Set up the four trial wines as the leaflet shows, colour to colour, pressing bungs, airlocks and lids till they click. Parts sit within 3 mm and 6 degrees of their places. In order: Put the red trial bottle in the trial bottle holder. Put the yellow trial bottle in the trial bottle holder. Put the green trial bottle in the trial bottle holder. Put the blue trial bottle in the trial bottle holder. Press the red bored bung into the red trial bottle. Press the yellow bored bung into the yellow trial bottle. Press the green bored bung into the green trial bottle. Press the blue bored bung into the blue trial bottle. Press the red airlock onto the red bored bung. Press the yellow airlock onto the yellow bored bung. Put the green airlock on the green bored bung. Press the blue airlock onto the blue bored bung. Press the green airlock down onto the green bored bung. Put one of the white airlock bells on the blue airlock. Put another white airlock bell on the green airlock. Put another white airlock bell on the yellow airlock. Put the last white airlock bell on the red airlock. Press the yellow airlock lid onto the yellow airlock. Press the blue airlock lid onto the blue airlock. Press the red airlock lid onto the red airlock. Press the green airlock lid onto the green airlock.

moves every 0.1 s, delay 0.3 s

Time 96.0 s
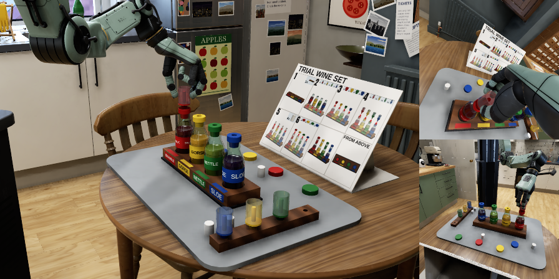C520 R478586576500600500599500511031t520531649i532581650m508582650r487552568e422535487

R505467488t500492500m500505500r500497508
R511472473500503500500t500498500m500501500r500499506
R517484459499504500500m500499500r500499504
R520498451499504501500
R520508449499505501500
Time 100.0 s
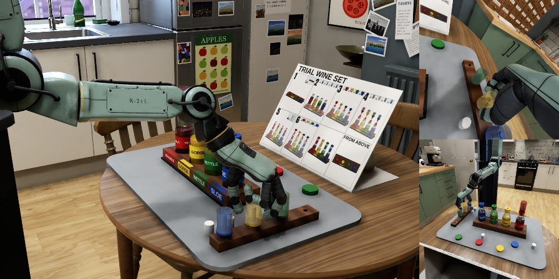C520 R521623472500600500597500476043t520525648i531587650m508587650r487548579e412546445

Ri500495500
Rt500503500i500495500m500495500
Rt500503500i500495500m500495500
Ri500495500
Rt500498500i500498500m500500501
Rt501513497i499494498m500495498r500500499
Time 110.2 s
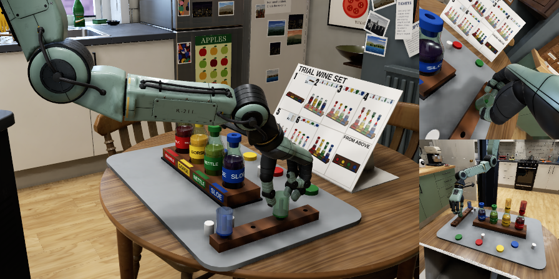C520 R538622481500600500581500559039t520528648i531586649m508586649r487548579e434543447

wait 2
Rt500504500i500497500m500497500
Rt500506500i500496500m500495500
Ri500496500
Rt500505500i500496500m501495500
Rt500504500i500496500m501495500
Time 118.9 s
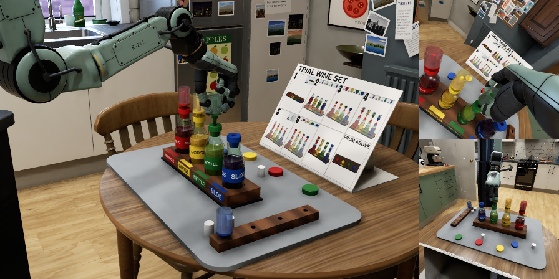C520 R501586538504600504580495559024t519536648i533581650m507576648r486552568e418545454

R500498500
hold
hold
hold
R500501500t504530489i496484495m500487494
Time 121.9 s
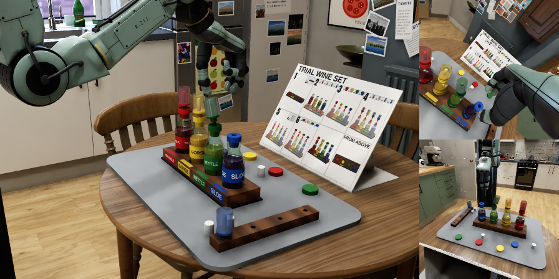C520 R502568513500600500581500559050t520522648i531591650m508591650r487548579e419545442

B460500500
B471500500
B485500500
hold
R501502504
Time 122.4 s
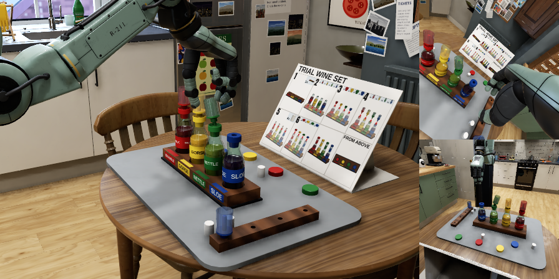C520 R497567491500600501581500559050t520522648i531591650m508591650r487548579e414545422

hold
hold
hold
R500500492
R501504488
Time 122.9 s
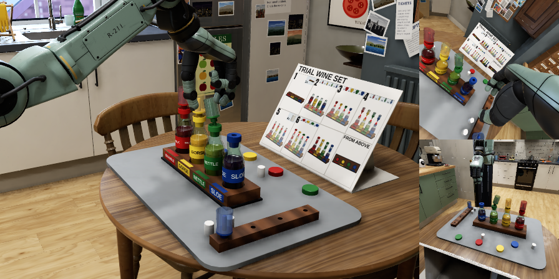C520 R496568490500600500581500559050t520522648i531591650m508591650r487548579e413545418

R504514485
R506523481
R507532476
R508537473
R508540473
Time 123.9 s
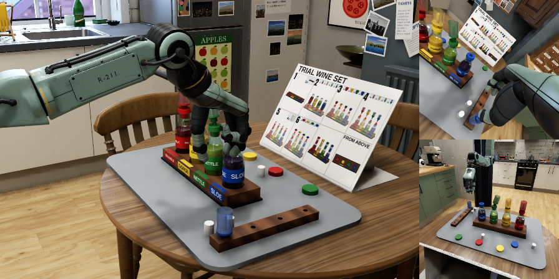C520 R503595468499600500581500559050t520522648i531591650m508591650r487548579e404546410

R503521491
R501514497
R500506500
hold
hold
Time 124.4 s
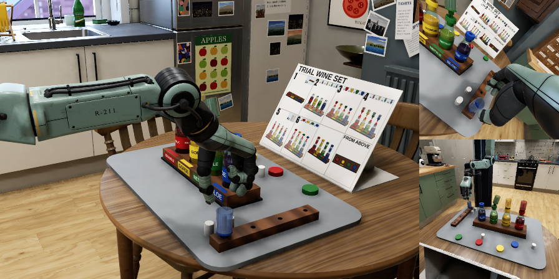C520 R505609461500600501580500559050t520522648i531591650m508591650r487548579e403546409

R500500500
R500502501t500501500i500498500m500498500
R500508502t500502500m500499500
R500516503t500510499i499495499m500495499r500500498
R500522503t500502500i500498500m500498500r500500501
R500524502t500505499i500496499m500496499r500500499
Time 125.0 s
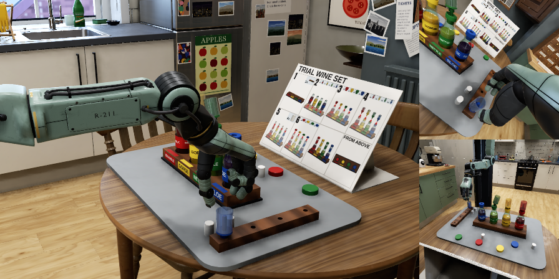C520 R505610461500600500581500559049t520522648i531591650m508590650r487548579e403546409

R500521501t500497501i500501501m500501501r500500501
R500516500i500501500
R499510500t500497501
R499505500
hold
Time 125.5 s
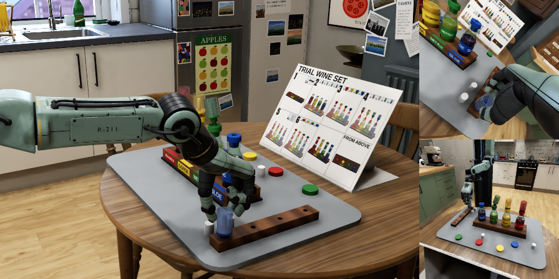C520 R505620462500600500581500559039t520528648i531586650m508586649r487548579e405546410

R500500500
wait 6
Rt500505500i500497501m500496500
Rt500506500i500496501m500494500
Rt500506500i500495500
Rt500505500i500493500m500494500
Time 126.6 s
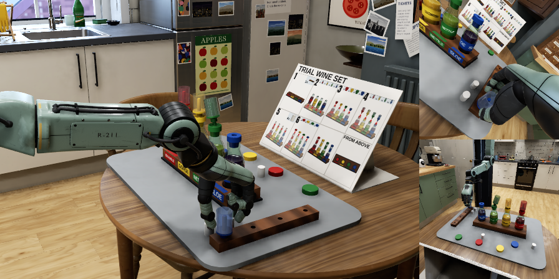C520 R505623462500600500581500559044t520525649i531588650m508588650r487548579e406546410

Rt500505500i500493500m500494500
Rt500499500i500494500m500499500
Rt500502499i500498499m500498499
R499500499t501517495i499492497m500492496r500500498
Rt503532490i498487496m500485494r500500496
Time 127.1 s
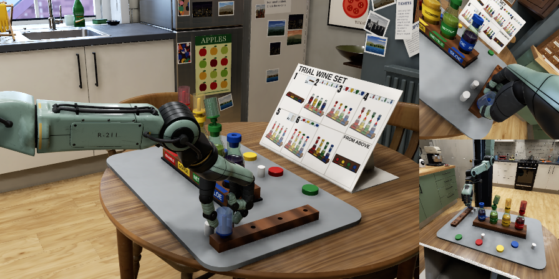C520 R505623462500600500581500559030t520531649i531580651m508580651r487548579e406546410

Ri498486496
R500497500r500500496
R500491500t502528491r500500497
R500482503r500500497
R501472507500499500500r500501497
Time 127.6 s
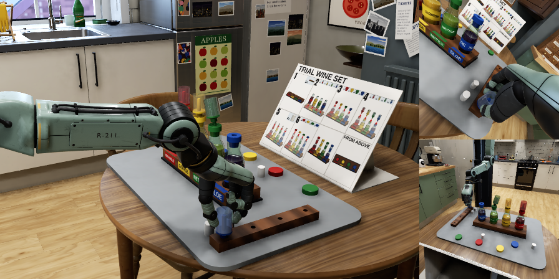C520 R505623462500600500581500559027t520533648i531578650m508579650r487548576e405546410

R502466516500498500500
R504465529500497501500t503530489i498485495m499485494r500501497
R505465538499496501500t503534487i497483494m499483493r500501497
R506466542499496500500t504537485i497481493m499481492
R506467542500496500500t504538485i497480493m499480492r500501498
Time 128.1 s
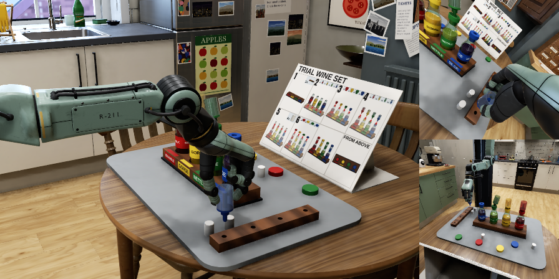C520 R505610467500600501579499561027t520533649i531578650m508579650r487549571e405546410

R506467542501496500500r500502499
R506467542501496500500
R505468543500496500500
R505469543500496500500
R506470544501496501500
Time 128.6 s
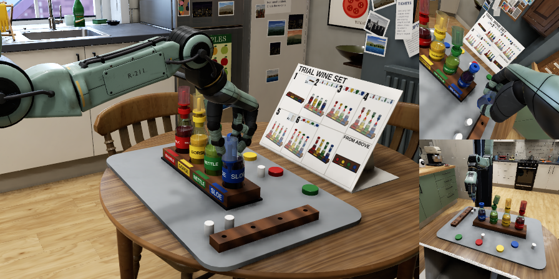C520 R509591490500600500575500566026t520534648i531578650m508579650r486551568e416544418

R505476542501496501500
R505486538500497500500
R503497526500498500500
R501506512
R500509502
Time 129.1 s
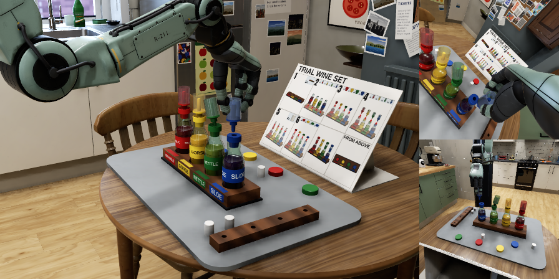C520 R512576515500600499569501572026t520534648i531578650m508579650r486552568e431537435

hold
R500500499501500499500
R500500499
hold
hold
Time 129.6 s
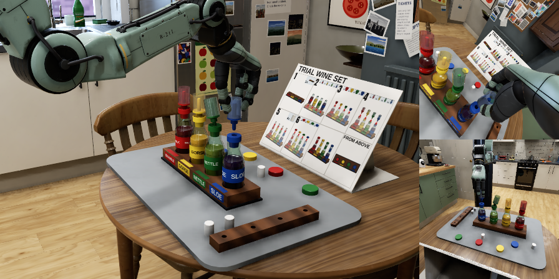C520 R512579518500600500569500573026t520534648i531578650m508579650r486552568e432536437

R500502500
R500504500
R500505500
R500505501
hold
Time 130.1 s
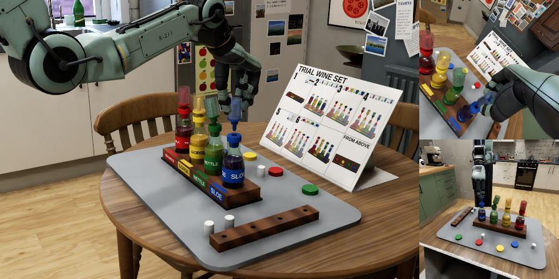C520 R512579518500600500569500573026t520534648i531578650m508579650r486552568e432536436

R500501500
hold
hold
R499501501498500501500
R499502502496500501500
R500504502497500501500
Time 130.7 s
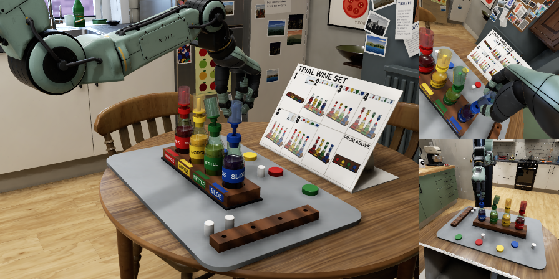C520 R512581519500600500569500573026t520534648i531578650m508579650r486552568e432537436

R500507501
hold
R500501499
hold
hold
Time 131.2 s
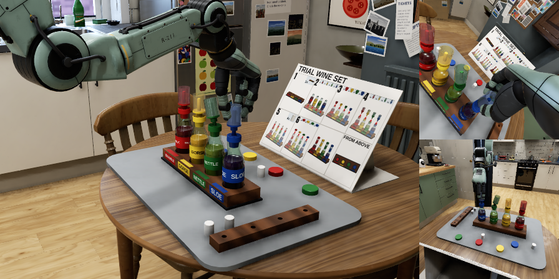C520 R512583519499600496569504572026t520534648i531578650m508579650r486552568e433536438

R500505500
R500511500
R499513500
R499510500
R499508499
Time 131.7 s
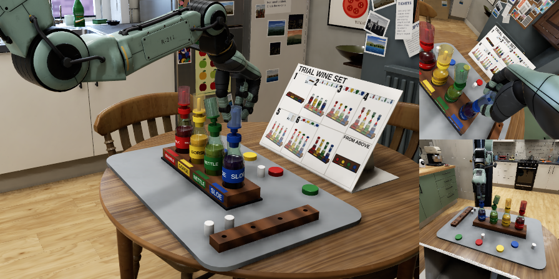C520 R512585519499600496569503572026t520534648i531578650m508579650r486552568e433536438

hold
hold
R499503500
R499498500
R499498500
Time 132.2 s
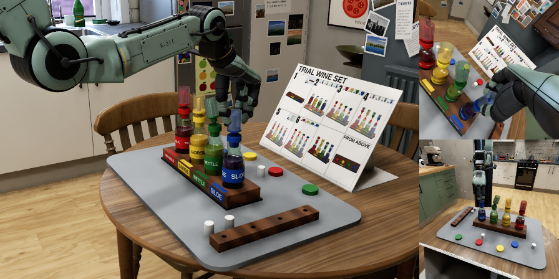C520 R512587519499600497569502572026t520533648i531578650m508579650r486552568e432536438

hold
R499498500
hold
hold
hold
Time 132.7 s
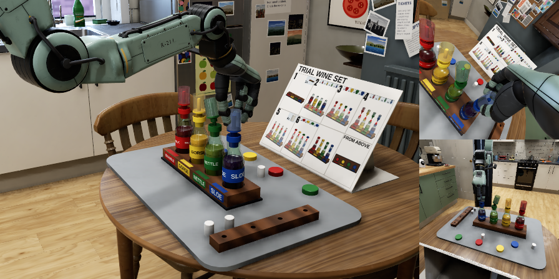C520 R512586519499600497569503572026t520533649i531578650m508579650r486552568e432536437

R501498500
R502498499
hold
R501498499
hold
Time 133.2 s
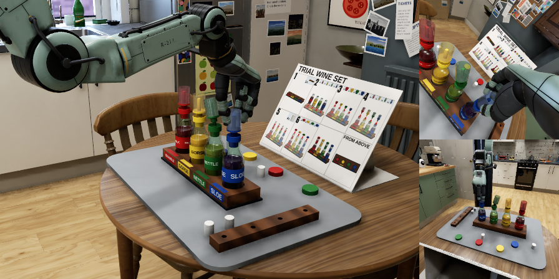C520 R512586519499600496569503572026t520533649i531578650m508579650r486552568e432536438

hold
hold
hold
R500500500t501521494i498490497m500490497
R500501500t500499500i500499500m500499500
Ri500501500m500501500
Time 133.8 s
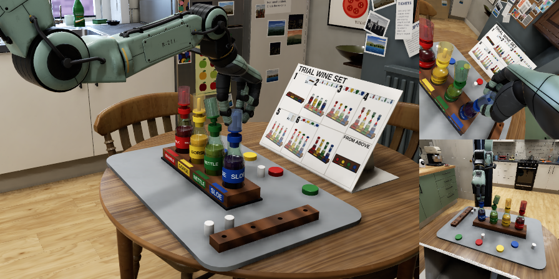C520 R513586518499600496569503572026t520533649i531578650m508579650r486552568e433536438

R499500500
R499495500t500501500i500501500m500501500
R500489500t500500499i500501500m500501500
R500486500t500496500i500505500m500505500r500500501
R499486500t500493499i500508500m500509499r500498505
R497480503500500498500t500489500i499510500m500510500r500499506
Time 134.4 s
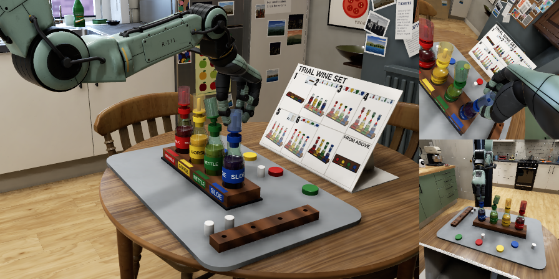C520 R513585519499600496569503572031t520530649i532580650m508581650r486552568e433536438

R494474509501500496500t499492500m500506500r500499506
R485474520498500494500t499497500r500499506
R477478531494501494500t500501500r500498505
R472485539493501493500t500502500r500498504
R472494541493501492500
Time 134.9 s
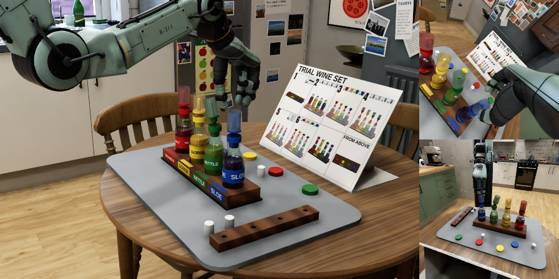C520 R512575520502600498569500572051t520520649i531590650m508591650r486551574e432536439

R476503535493501493500
R482510526495501495500r500500501
R490513513
R496511504
hold
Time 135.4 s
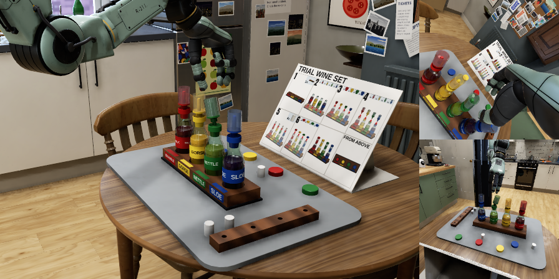C520 R498570540516597484571500571051t519521649i531591650m508591650r487548579e426531453

hold
R500500500500500500500
hold
R501501500t500502500i500498500m501498500
R502506499i500499500
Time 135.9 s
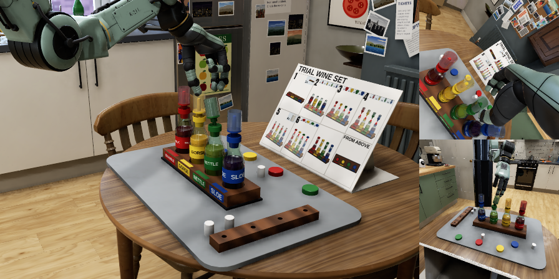C520 R496573542517597484571500571051t519521649i531591650m508591650r487548580e426531454

R503513498t501511499i500495500m500495499r500500498
R504519497t500502500i500498500m500498500r500500499
R504522496t500507499i500496499m500496499
R503518497t499496500i500501500m500501500r500500501
R502511498i500501500
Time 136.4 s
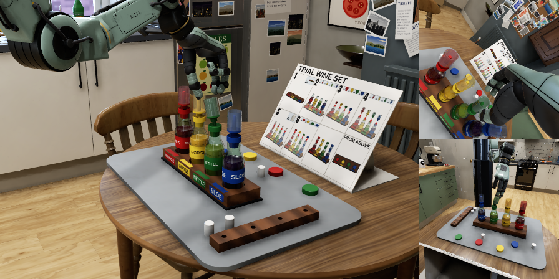C520 R497577542517597483571500571045t520524648i531589650m508589650r487548580e426531453

R501505499t500496501
hold
hold
hold
Rt500503500i500499500m500499500
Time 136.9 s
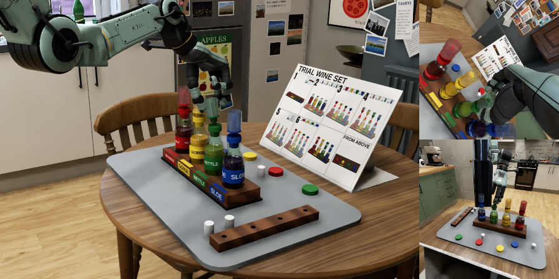C520 R498584541517597483571500571044t519525648i531587650m508588649r487548580e426532452

Rt500506500i500496500m500496500
hold
Rt500505499i500496500m500496500
Rt500505500i500496500m500496500
Ri500496500m500496500
Ri500496500m500496500
Rt500506498i500498499m500498499
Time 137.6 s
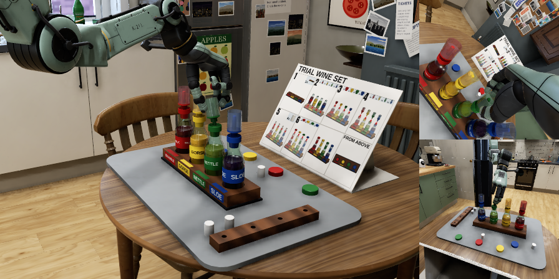C520 R498584541517597483571500571035t520530649i531584650m508584649r487548580e426532452

Rt502521494i499491498m500492497r500500497
Rt504535487i498485495m499485494r500500496
R500500499t504538485i498481494m499482493
R502500498503500503500i497480494m499481493r500500497
R504499496506500506500r500500497
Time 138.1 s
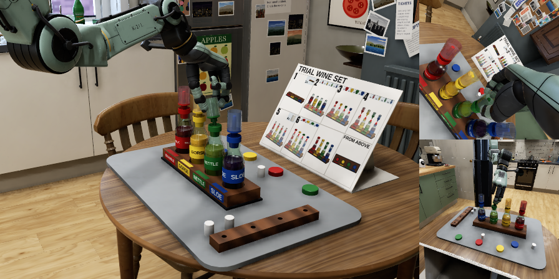C520 R498584541517597483571500571029t520534648i531581650m508581649r487548579e426532452

R506499494508500508500r500500497
R507500494509500509500r500501497
R506500495508500508500r500501497
R504500496506500506500
Rr500501497
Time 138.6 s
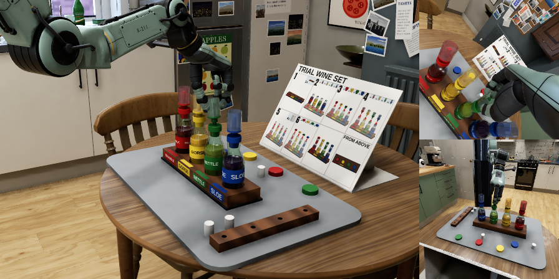C520 R499584539509599491571500571026t520535648i530580650m507580649r487548573e428533449

R500500499501500501500
R500500500
Rr500501498
hold
R499502499501500498500
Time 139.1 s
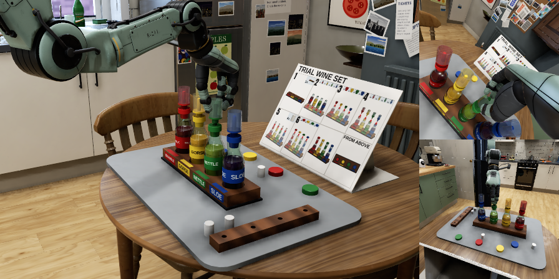C520 R501584538500600500571500571026t520535648i530580650m507580649r487550569e430534446

R498505498503500496500
R498508499
R499510500
R500509500
hold
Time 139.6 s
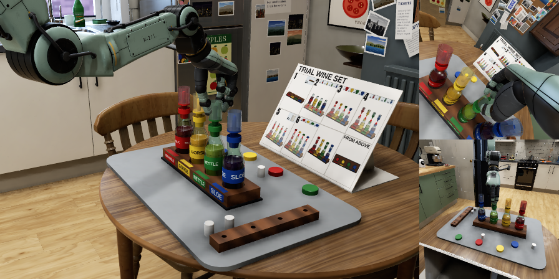C520 R500586538503600502571496571026t520535648i530580650m507580649r486551567e428535444

R500508500
hold
hold
R499505499
R500500499
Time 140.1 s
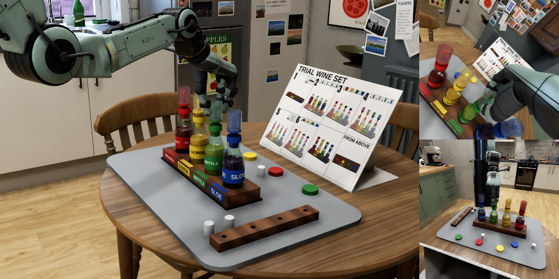C520 R500586538504600503571495571026t520535648i530580650m507580649r486551567e428535444

R500498500
R500498501
hold
hold
hold
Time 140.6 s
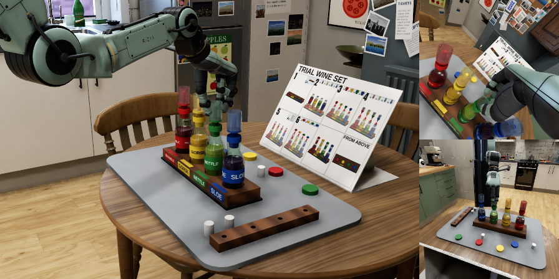C520 R500586538503600502571496571026t520535648i530580650m507580650r486551567e428535444

hold
R501497500t502536485m500481492r500501500
hold
R500497500
hold
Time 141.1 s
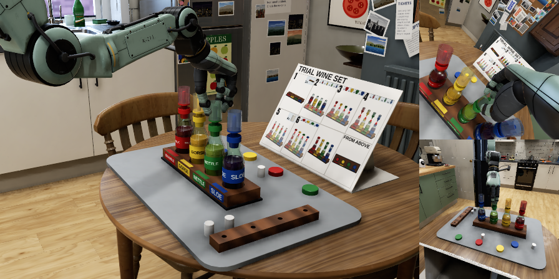C520 R500586538503600502571496571026t520535648i530580650m507580650r486551567e428535444

hold
hold
R500498499501500500500
R500498498502500500500
R500499497
hold
